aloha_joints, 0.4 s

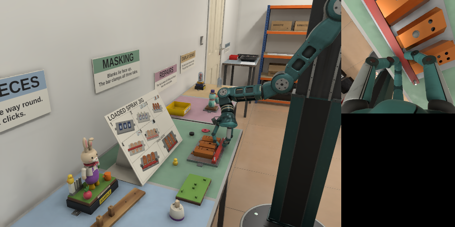R joints 86 21 56 46 -101 53, 215 -357 34, 23 1 -97, -78 -60 -19, 9, tips 0 -6 146, 21 12 152, -7 4 150. Torso joints 811. Base. Camera 1269 -60 601, -82 -46 -36, -49 87 0
[1.503, 0.367, 0.971, 0.797, -1.760, 0.930, 0.06, 0.000, -0.006, 0.146, 0.021, 0.012, 0.152, -0.007, 0.004, 0.150, 0.811, 0.000, 0.000, 0.000]

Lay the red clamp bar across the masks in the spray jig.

[1.505, 0.372, 0.954, 0.797, -1.753, 0.922, 0.28, 0.000, -0.032, 0.152, 0.027, 0.016, 0.152, -0.028, 0.016, 0.152, 0.811, 0.000, 0.000, 0.000]
